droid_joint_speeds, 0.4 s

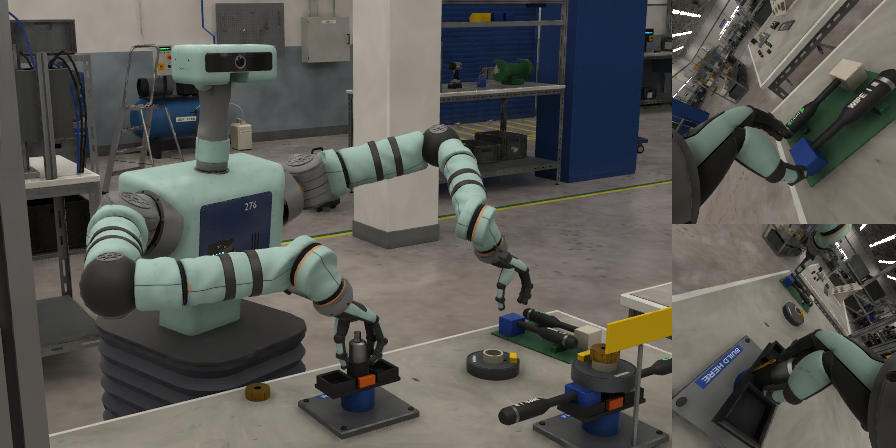R joints 75 60 -63 107 111 -64 5, 481 -92 93, 1 0 -100, 31 95 0, 32, tips 13 14 105, 18 58 105, 3 59 105. L joints 99 74 -103 105 105 -109 165, 499 374 71, 0 0 -100, -22 -98 0, 50, tips 13 -9 104, 18 -70 105, 4 -71 105. Torso joints 254. Base. Camera 1329 -1124 638, -64 74 -23, 76 65 -1

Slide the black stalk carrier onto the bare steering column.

[0.08, 0.04, 0.03, 0.02, 0.10, -0.07, 0.04, 0.36, 0.000, -0.027, 0.001, 0.000, 0.034, 0.001, 0.001, 0.030, 0.000, -0.15, -0.08, -0.01, -0.05, -0.18, 0.14, 0.00, 0.56, 0.000, -0.011, 0.000, 0.000, 0.014, 0.000, 0.000, 0.015, 0.000, 0.000, 0.000, 0.000, 0.000]
